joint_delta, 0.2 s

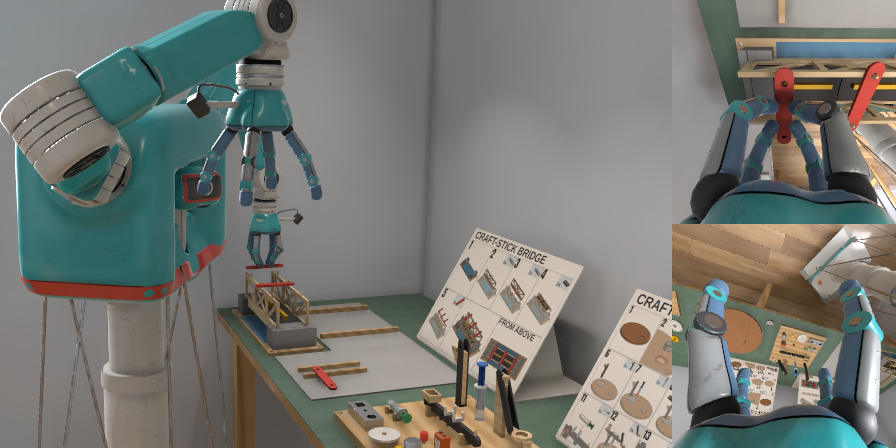R joints 67 92 -27 120 -61 114 145, 309 -371 480, 0 0 -100, 0 100 0, 126, tips 0 -73 123, 72 0 123, 0 72 123, -72 0 123. L joints -1 124 -74 113 -42 17 -57, 102 633 148, 1 -1 -100, 96 -30 1, 19, tips 0 16 123, 17 0 123, 0 -17 124, -18 0 124. Torso joints 567. Base. Camera 541 -1416 633, -12 98 -18, 99 13 2

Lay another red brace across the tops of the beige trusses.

R500500500500500500501500 L496495503496496500504485t500486492i480500489m500521489r521500488 B500500500
